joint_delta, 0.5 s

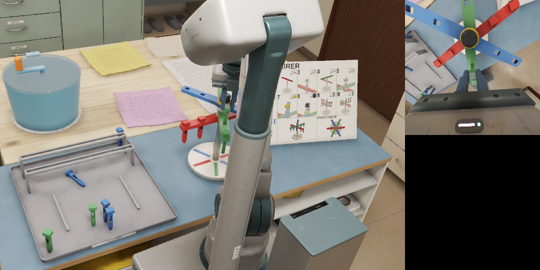R joints 24 15 -6 109 2 56 -1, 450 -216 1112, 0 -1 -100, -50 -87 0, 17. Torso joints 588. Base. Camera -497 534 1901, 65 -46 -60, -51 -85 10

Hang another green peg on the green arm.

R502539501538507422495483 B500500500
